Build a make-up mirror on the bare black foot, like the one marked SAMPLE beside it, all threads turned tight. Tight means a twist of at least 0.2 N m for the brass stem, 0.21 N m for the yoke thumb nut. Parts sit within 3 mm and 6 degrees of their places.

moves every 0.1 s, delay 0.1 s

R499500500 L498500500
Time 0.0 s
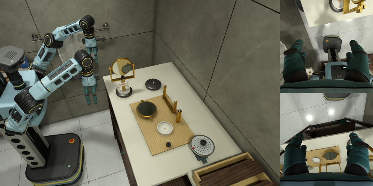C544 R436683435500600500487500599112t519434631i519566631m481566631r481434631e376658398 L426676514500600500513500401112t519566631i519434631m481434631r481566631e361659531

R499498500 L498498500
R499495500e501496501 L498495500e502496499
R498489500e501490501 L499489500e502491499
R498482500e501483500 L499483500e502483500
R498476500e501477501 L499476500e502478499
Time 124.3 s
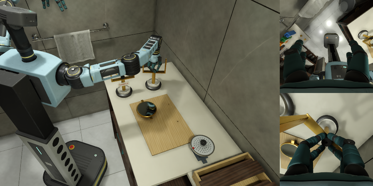C544 R524709519499600500573501568000t519493632i519508632m481511631r481491631e488649452 L366618565500600500594500467112t519566631i519434631m481434631r481566631e322600514

R498499499500529499500i500496499m500496500r500505500
R499499499500546499500m500495500e499496503
R499499499501562500500t500505498i500492497m500494497r500507497
R499499499501574500500t500516492i500477487m500479488r500521487
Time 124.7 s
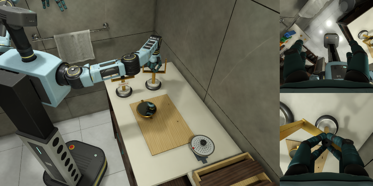C544 R524709519500600500591500541000t519493632i519507632m481508632r481494632e488648451 L366618565500600500594500467112t519566631i519434631m481434631r481566631e322600514

R499499499500580500500t500524485i500465475m500467476r500533475
R499499499500582500500t500527482i500463470m500464472r500536471
R498498500500582500500i500463470
R498498500500582499500
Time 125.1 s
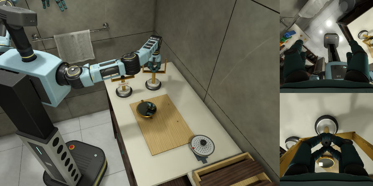C544 R524709519499600500591500459000t519495631i519505631m481505629r481498629e488648451 L367618565500600500594500467112t519566631i519434631m481434631r481566631e322600514

R498498499500582500500e499495503
R498498499500582500500
R498498499500582500500
R499498500500583500500
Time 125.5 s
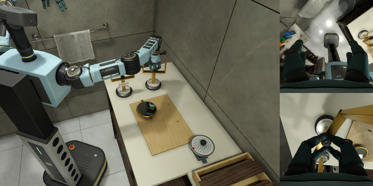C544 R524709519500600500527500404000t520496630i519504631m481505630r481498629e488647451 L367618565500600500594500467112t519566631i519434631m481434631r481566631e322600514

R499498499500583500500
R499498499500583500500r500532473
R499498499500582500500
R499498499499582500500
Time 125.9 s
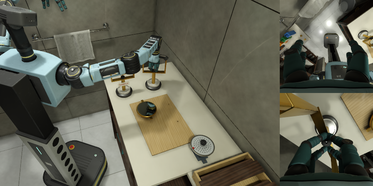C544 R524709519500600500442500419000t520496630i519505631m481505630r481498629e488647451 L366618565500600500594500467112t519566631i519434631m481434631r481566631e322600514

R498498499499582500500
R498498499500582500500e499497505
R498498499500582500500
R498498499500583500500
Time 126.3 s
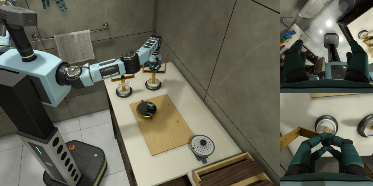C544 R524709519500600500400500493000t520496630i519505631m481505630r481499629e487646452 L367618565500600500594500467112t519566631i519434631m481434631r481566631e322600514

R498498499500583500500t498525483
R498498499500583500500
R498498499500582500500
R498498499500582500500e498495504
